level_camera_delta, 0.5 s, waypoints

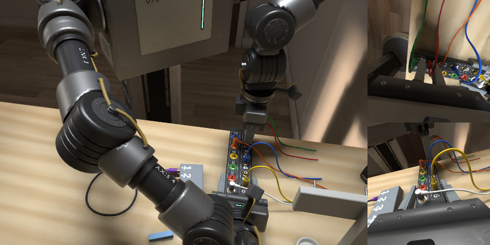R 123 556 399, 18 28 94, 98 0 -18, 60. L 163 531 522, 0 100 1, -19 1 -98, 17. Base. Camera 586, 0 68 73, 100 0 0

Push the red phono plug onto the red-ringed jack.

R501511499502500500490 L501510497500500500483 B500500500
